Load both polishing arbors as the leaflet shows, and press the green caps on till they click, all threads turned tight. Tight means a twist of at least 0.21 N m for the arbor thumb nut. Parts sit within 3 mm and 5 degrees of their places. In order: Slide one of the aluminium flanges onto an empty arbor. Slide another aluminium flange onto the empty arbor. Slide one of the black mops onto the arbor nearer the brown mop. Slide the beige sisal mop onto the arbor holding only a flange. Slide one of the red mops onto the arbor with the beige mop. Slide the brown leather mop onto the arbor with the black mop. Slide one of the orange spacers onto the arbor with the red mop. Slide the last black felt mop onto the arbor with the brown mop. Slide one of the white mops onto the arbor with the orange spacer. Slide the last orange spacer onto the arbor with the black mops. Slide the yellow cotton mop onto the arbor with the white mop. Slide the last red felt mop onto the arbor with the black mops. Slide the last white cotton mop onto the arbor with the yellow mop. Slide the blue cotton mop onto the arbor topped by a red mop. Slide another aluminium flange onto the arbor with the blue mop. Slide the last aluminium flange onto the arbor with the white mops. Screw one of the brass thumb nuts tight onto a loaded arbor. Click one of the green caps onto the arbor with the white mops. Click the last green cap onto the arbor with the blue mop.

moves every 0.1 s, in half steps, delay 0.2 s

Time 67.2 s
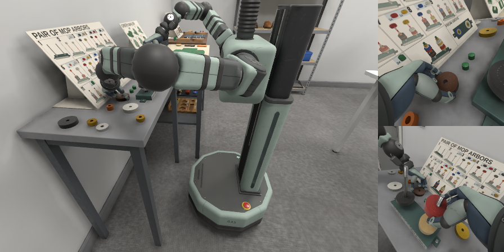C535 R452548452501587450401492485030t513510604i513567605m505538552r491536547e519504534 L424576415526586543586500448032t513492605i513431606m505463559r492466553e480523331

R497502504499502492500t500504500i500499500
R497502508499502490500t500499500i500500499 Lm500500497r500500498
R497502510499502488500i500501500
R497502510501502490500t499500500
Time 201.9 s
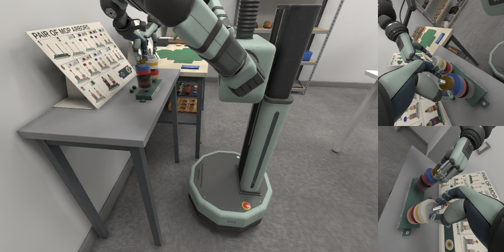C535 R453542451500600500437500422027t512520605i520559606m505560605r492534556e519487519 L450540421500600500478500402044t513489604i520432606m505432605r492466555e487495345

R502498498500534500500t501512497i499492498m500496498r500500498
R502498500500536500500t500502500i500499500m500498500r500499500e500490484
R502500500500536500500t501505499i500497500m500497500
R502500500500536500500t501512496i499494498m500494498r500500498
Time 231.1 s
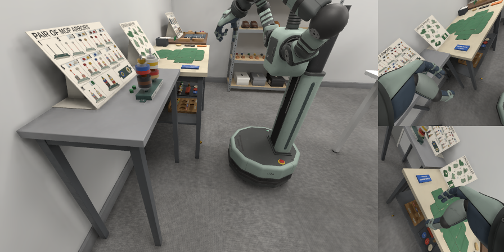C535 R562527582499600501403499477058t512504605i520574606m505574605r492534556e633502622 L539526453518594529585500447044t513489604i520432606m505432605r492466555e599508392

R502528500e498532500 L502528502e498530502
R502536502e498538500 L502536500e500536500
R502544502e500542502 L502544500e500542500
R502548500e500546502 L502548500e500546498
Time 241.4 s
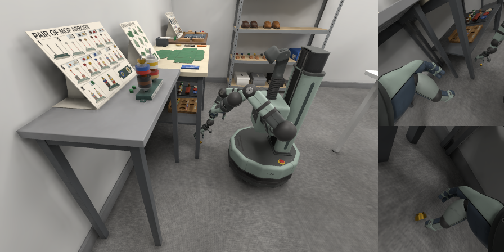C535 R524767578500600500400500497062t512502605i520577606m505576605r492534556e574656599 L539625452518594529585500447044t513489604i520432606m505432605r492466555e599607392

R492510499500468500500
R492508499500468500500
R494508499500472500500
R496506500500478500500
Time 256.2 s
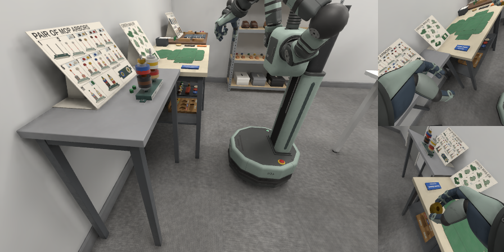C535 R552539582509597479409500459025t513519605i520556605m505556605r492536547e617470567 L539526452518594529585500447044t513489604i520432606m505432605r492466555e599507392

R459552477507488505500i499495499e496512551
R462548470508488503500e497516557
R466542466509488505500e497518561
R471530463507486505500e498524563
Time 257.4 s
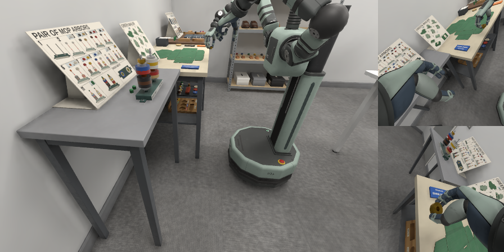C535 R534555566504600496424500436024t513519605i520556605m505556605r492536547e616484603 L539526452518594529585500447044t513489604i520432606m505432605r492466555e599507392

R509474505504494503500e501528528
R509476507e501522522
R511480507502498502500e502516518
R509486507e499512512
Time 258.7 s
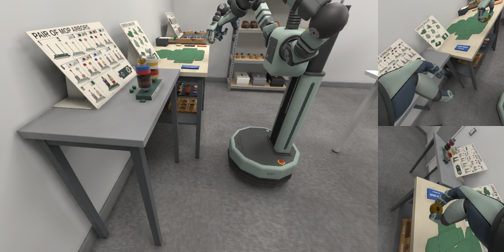C535 R536548567500600499427500432024t513519605i520556605m505556605r492536547e617494613 L538525452518594529585500447044t513489604i520432606m505432605r492466555e598507391

B529534500
B533539500
B537544500
B541548500
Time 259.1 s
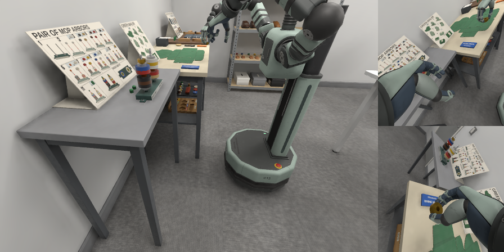C535 R524548557500600500427500432024t513519605i520556605m505556605r492536547e605493602 L527526442518594529585500447044t513489604i520432606m505432605r492466555e587507381

B543550500
B545552500
B545554500
B546554500
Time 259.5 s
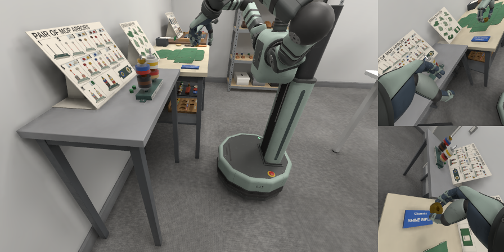C535 R505548539500600500427500432024t513519605i520556605m505556605r492536547e586493584 L508525424518594529585500447044t513489604i520432606m505432605r492466555e568507364

B545554500
B544552501
B542549501
B540546500
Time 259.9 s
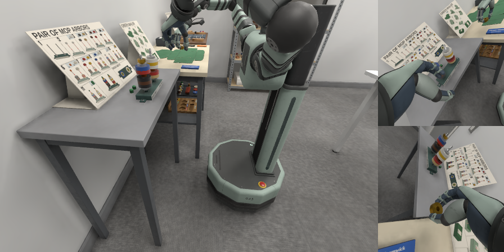C535 R483548518500600500427500432024t513519605i520556605m505556605r492536547e564493564 L485526403518594529585500447044t513489604i520432606m505432605r492466555e545507343

B536543500
B532538500
B528532500
B523526500
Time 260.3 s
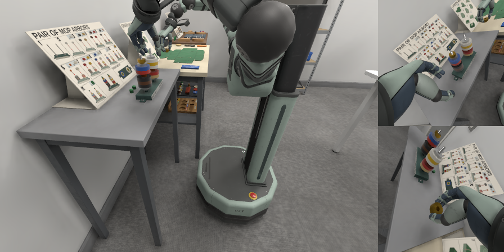C535 R463548500501600500427501432024t513519605i520556605m505556605r492536547e545493546 L466526385518594529585500447044t513489604i520432606m505432605r492466555e526507325

B517520500
B511514500
B505507500
hold
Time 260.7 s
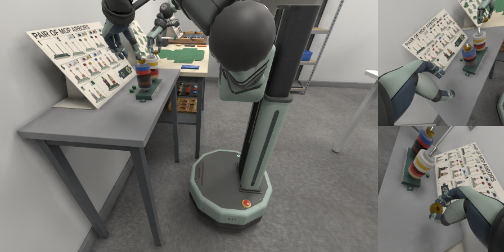C535 R451548489501600500427501432024t513519605i520556605m505556605r492536547e533493535 L454526374519594529585500447044t513489604i520432606m505432605r492466555e515507314

hold
hold
hold
hold
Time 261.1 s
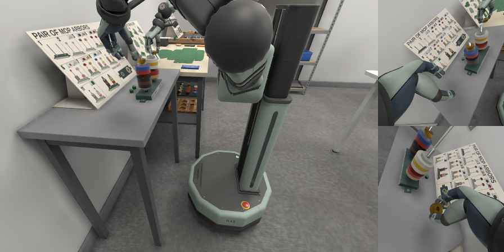C535 R451548488500600500427500432024t513519605i520556605m505556605r492536547e532493534 L453525373518594529585500447044t513489604i520432606m505432605r492466555e513507312

hold
hold
R504488498
R503476492
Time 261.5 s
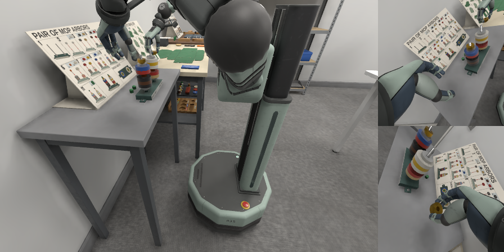C535 R450548488500600500427500432024t513519605i520556605m505556605r492536547e532493534 L453526373518594529585500447044t513489604i520432606m505432605r492466555e513507313

R503460477500496500500
R506450463500490500500
R506446449500486500500
R507446441500482500500
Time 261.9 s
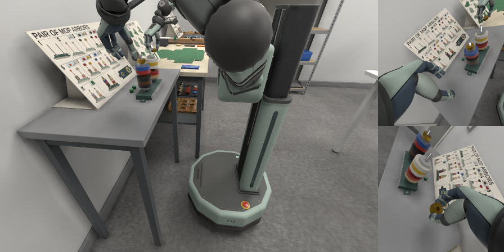C535 R450543486501600500428500431024t513519605i520556605m505556605r492536547e532491532 L453526373518594529585500447044t513489604i520432606m505432605r492466555e513507313

R508454433500480500500
R508462429500480500500
R507470425500482502500
R509480424498484502500
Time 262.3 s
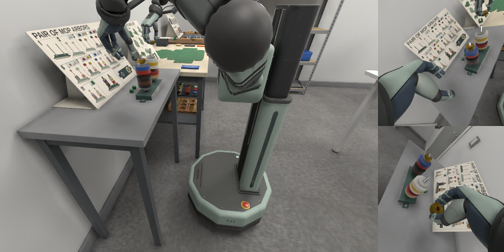C535 R451533473501600500437501422024t513519605i520556605m505556605r492536547e529486525 L453526373518594529585500447044t513489604i520432606m505432605r492466555e513507313

R509494426498488500500
R509506437500492500500
R505512459
R504512481
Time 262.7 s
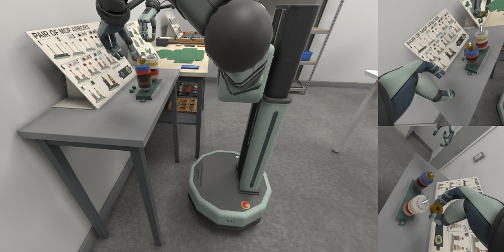C535 R453528457500600500446500416024t513519605i520556605m505556605r492536547e525483518 L453526373518594529585500447044t513489604i520432606m505432605r492466555e513507313

R503506496
hold
hold
hold
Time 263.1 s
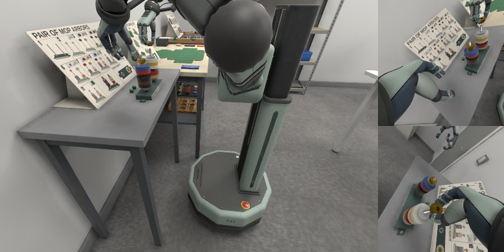C535 R453531451500600500448500415024t513519605i520556605m505556605r492536547e522482516 L453526372518594529585500447044t513489604i520432606m505432605r492466555e513507313

R502500502
hold
hold
R502498502
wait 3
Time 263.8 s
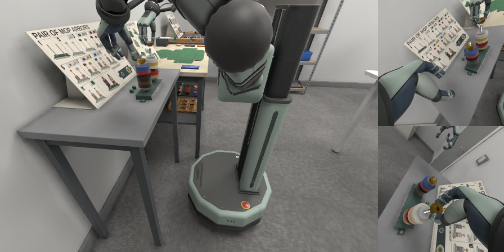C535 R453531451500600500448500415024t513519605i520556605m505556605r492536547e522482516 L453526373518594529585500447044t513489604i520432606m505432605r492466555e513507313

hold
R504498502
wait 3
R502504502
R502512502
R502516504
R502516502
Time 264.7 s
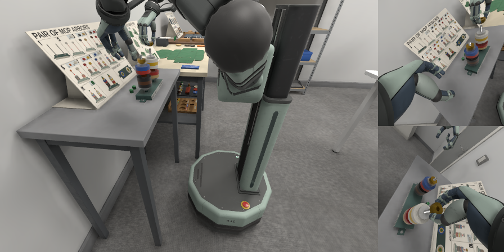C535 R453531451500600500448500415024t513519605i520556605m505556605r492536547e522482516 L453526373518594529585500447044t513489604i520432606m505432605r492466555e513507313

R502512502
hold
hold
hold
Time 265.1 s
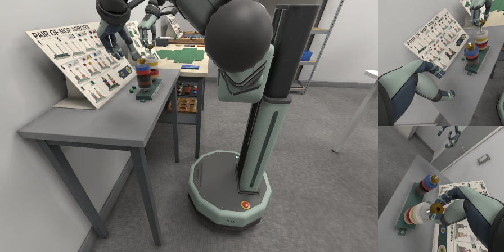C535 R453534451499600500448500415024t512519605i520555605m505556605r492536547e522483517 L453526373518594529585500447044t513489604i520432606m505432605r492466555e513507313

hold
Rt500510498m501495499
hold
hold
R502500502
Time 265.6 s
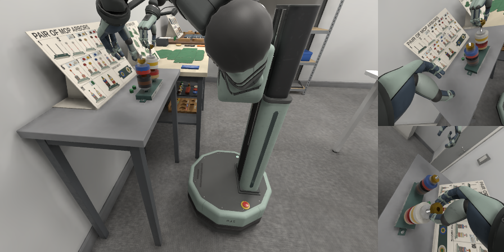C535 R453534451499600500448500415024t512518605i520555605m505556605r492536547e522483517 L453526373518594529585500447044t513489604i520432606m505432605r492466555e513507313

R502496502
R502494502
R502494500
hold
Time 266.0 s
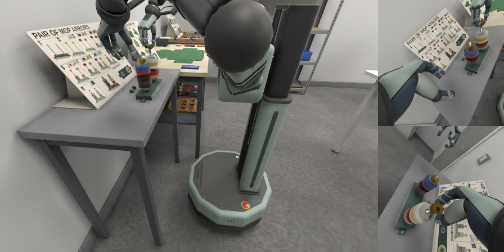C535 R453534451500600500448500415025t512518605i520555605m506556606r492536547e522483517 L453526373518594529585500447044t513489604i520432606m505432605r492466555e513507313

hold
R502498502
hold
Rt502511498
R502498502
hold
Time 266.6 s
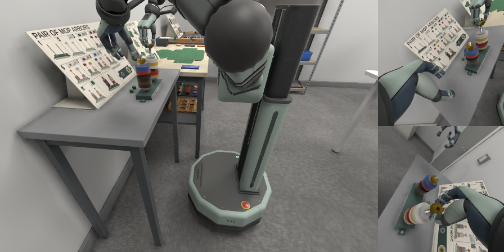C535 R453533451500600500448500415025t512519605i520555605m506556606r492536547e522483516 L453526373518594529585500447044t513489604i520432606m505432605r492466555e513507313

hold
hold
R502500500
R502502500
R502504500
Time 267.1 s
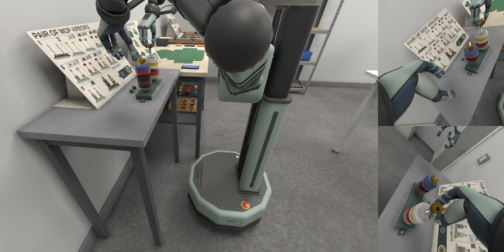C535 R453533451500600500448500415025t513519605i520555605m506556606r492536547e522483516 L453526373518594529585500447044t513489604i520432606m505432605r492466555e513507313

R502506502
R502508502e491508505
hold
hold
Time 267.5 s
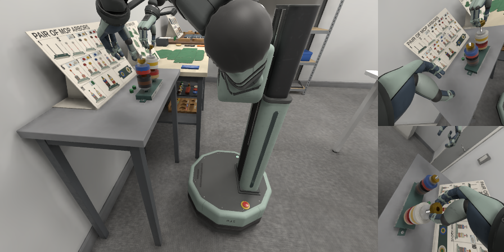C535 R453534451500600500448500415025t513519605i520555605m506556606r492536547e522483516 L453526372518594529585500447044t513489604i520432606m505432605r492466555e513507313

hold
hold
hold
hold
hold
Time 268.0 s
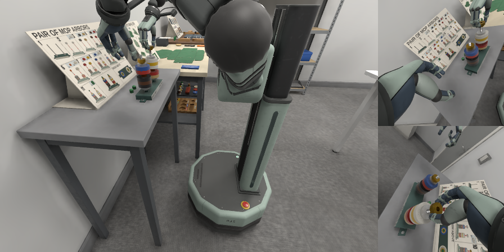C535 R453535451500600500448500415024t513519605i520555605m506556606r492536547e521484517 L453526373518594529585500447044t513489604i520432606m505432605r492466555e513507313

R502504502504500502500
R502510502510500503500
R502516500
R502520500502502500500
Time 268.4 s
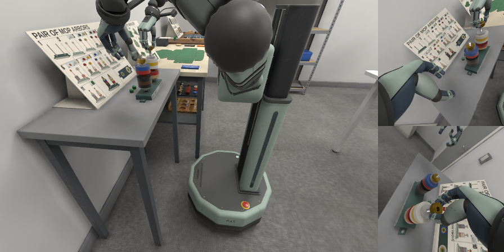C535 R453536451499600502448502415024t513519605i520555605m506556606r492536547e521483517 L453526373518594529585500447044t513489604i520432606m505432605r492466555e513507313

R502520502500506500500
R502514504500512500500
R502506502500524500500
R502502502500534500500
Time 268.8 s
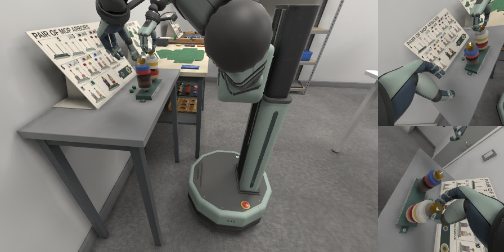C535 R453540451499600505445504416025t513519605i520556605m506556606r492536547e520483515 L453526373518594529585500447044t513489604i520432606m505432605r492466555e513507313

R502500502500538500500
R502500502500538500500
R500502502500538500500
R502502502500534500500
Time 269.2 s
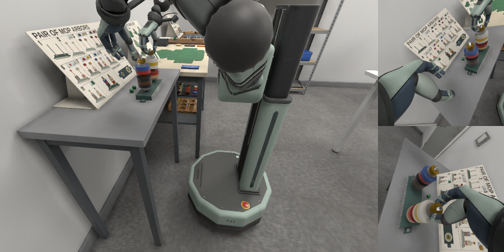C535 R453540451500600505427504432024t512519605i520556605m506556606r492536547e522481514 L453526372518594529585500447044t513489604i520432606m505432605r492466555e513507313

R502500502500522500500
hold
Rt503510498m499494498
hold
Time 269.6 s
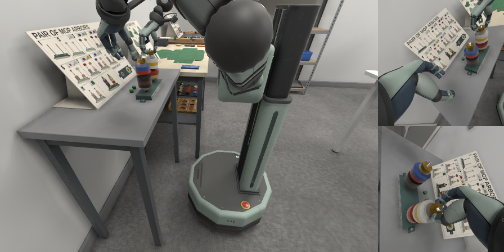C535 R453540451501600505414504448024t512519605i520555605m506556606r492536547e523479510 L453526372518594529585500447044t513489604i520432606m505432605r492466555e513507313

hold
R511500511494500501500t501505499i499498499m500497499
R520498518488500503500t499500500i501500500m501500500
R516500530t499498500i500499500m501500500
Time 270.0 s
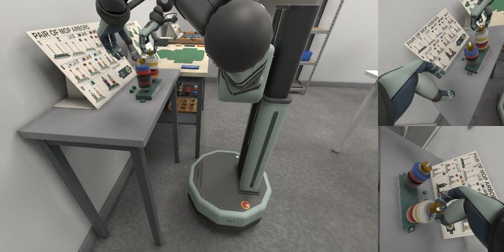C535 R453540451501600505415503448024t513519605i520556605m505556606r492536547e523479510 L453526372518594529585500447044t513489604i520432606m505432605r492466555e513507313

R507500539i500497499
R507500543t500497500i498494499m499496499e500520530
R513500541t500497500i497491499e498524536
R524502531t500494500i497490498m500504499e506520532
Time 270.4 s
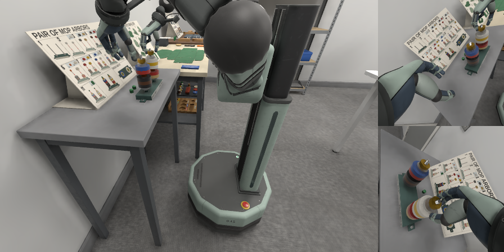C535 R454540456500600500414499448033t513519604i522569606m507560606r492536547e526481517 L453526372518594529585500447044t513489604i520432606m505432605r492466555e513507313

R534500516t500492500i499495498m500509499r500499504e511516525
R540498499t500494500i500501499r500498505e507514521
R537498488t500497500i500505500r500498507e498512514
R529500474i501506501m499502500e488506503
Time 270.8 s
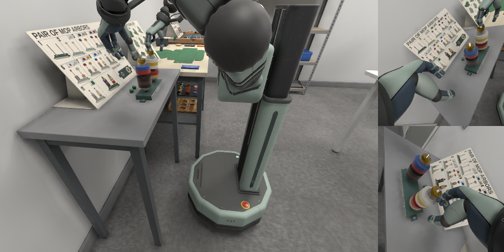C535 R459540461500600500414500448038t513512605i519562604m506564605r492535549e528485524 L453525373518594529585500447044t513489604i520432606m505432605r492466555e513507313

R522500469r500500503
R514502462r500500502
R505502457500498498500m501504501
R489504461m502508502
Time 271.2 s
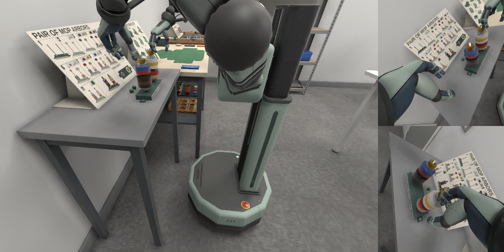C535 R464540457499600500414499449042t512511604i520567605m504563604r492534554e527486525 L453525373518594529585500447044t513489604i520432606m505432605r492466555e513507313

R476504471m502511502
R468504488m502512503
R466504504m501511502
R470500520m500507501
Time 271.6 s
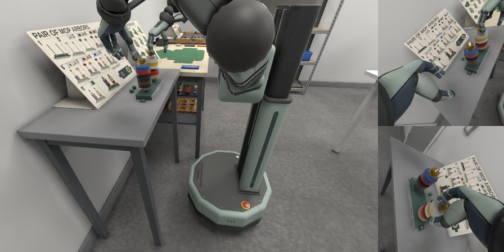C535 R462540449500600500414500448043t512511604i520568605m506565605r492534555e524484519 L453526372518594529585500447044t513489604i520432606m505432605r492466555e513507313

R475498529m499501500
R484498532m498496499
R490500535i500499500m499495499
R499500538m499496499
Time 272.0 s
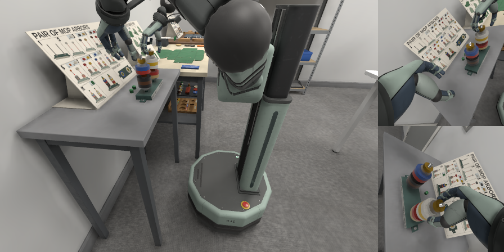C535 R455540453500600499415500448048t512511604i520569605m506573606r492534555e521485519 L453526373518594529585500447044t513489604i520432606m505432605r492466555e513507313

R508500537i499495500m500498500
R522500530i499493500
R532498518i499492500
R538498499i500493500
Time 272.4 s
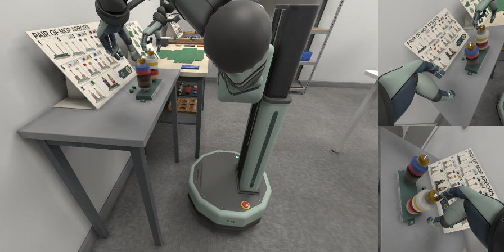C535 R455540460500600499414500448047t512511604i520572605m505568605r492534555e523487523 L453526372518594529585500447044t513489604i520432606m505432605r492466555e513507313

R539498485i500497500
R533500474
R524500465i501503500
R513502460i501503500e483490480
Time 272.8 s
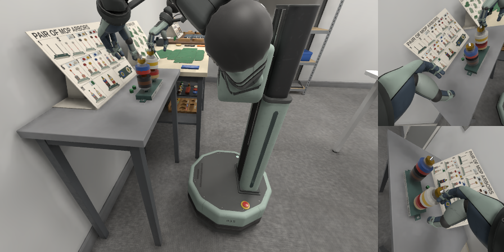C535 R462540460500600499414500449043t512511605i519564605m505568605r492534555e528487526 L453525373518594529585500447044t513489604i520432606m505432605r492466555e513507313

R503504457
R490504463i500502500m502508501
R478504470m502511502
R470504485m501512502
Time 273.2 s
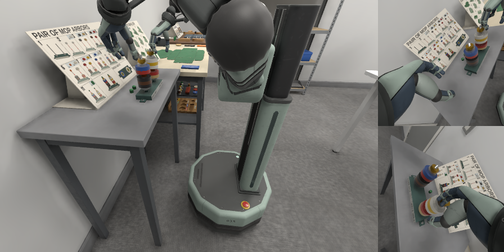C535 R464540452500600499414499449040t512511605i520567605m505560604r492534555e526485522 L453525373518594529585500447044t513489604i520432606m505432605r492466555e513507313

R466504504m500512502
R470502520
R477500525m499503500
R488498518m499497500
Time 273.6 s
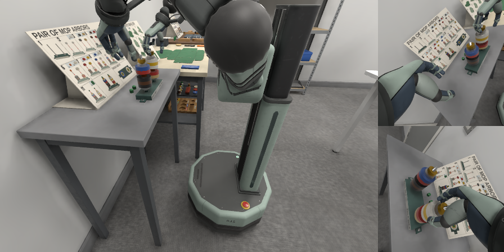C535 R458541450500600500414500448047t512511605i520567605m506572606r492534555e522484518 L453526372518594529585500447044t513489604i520432606m505432605r492466555e513507313

Rm499495499
Rm499495500
hold
Ri500498500m500498500
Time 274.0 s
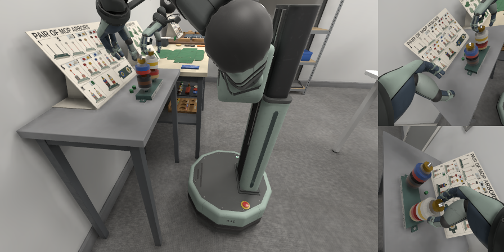C535 R455541452500600500415500448046t512511604i520569605m505570605r492534555e521485519 L453526372518594529585500447044t513489604i520432606m505432605r492466555e513507313

Rm500498500
Rm500497499
hold
Ri499498500
Rm500497499
R503498506i499498499
R498498518i499497499
R496498533
R501498538i499496500m500497500
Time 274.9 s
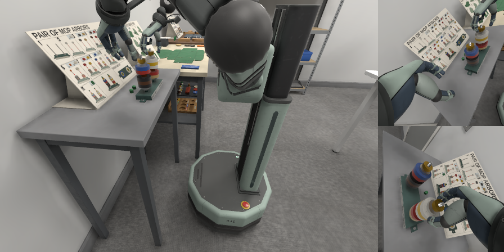C535 R455541453500600500415500448046t512511605i520569605m505569605r492534555e521485519 L453526372518594529585500447044t513489604i520432606m505432605r492466555e513507313

R510498537i499494500m500500501
R523500527i499492500m500502501
R532500516
R538500501i500492500
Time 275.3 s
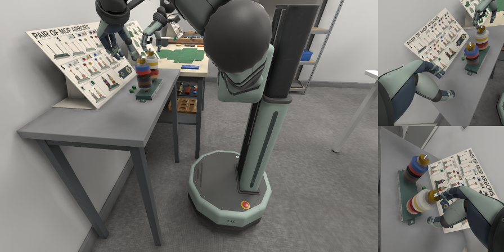C535 R455541460500600499414500449045t512511605i519571605m505566605r492534555e523487523 L453526373518594529585500447044t513489604i520432606m505432605r492466555e513507313

R539498487
R533498474i501498500
R524500465i501501500
R514502462i501504500
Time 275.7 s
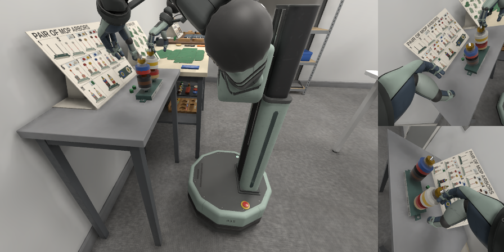C535 R462540459500600499414500449042t512511605i519563605m505568605r492534555e528487526 L453525373518594529585500447044t513489604i520432606m505432605r492466555e513507313

R503504457
R489504461i500504500m502508501
R479504472m502511502e469498478
R471504489m501512502
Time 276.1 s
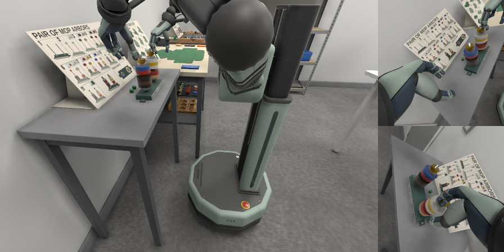C535 R464540452500600499414499449040t512511605i520566605m505560604r492534555e527484522 L453525373518594529585500447044t513489604i520432606m505432605r492466555e513507313

R466504504m501511502
R470500518m500507501
R475500529m499503500
R482498534m499497499
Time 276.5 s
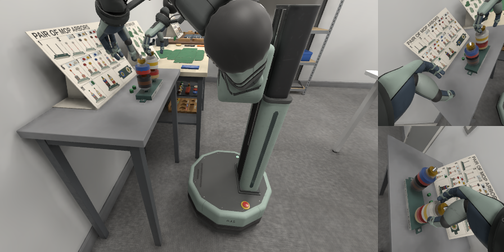C535 R458541450500600500414500448046t512511605i520567605m507572606r492534555e522484518 L453526372518594529585500447044t513489604i520432606m505432605r492466555e513507313

R488500538m499495499
R498500536m499495499
R510500535i499495500
R524500529i499493500m500498500
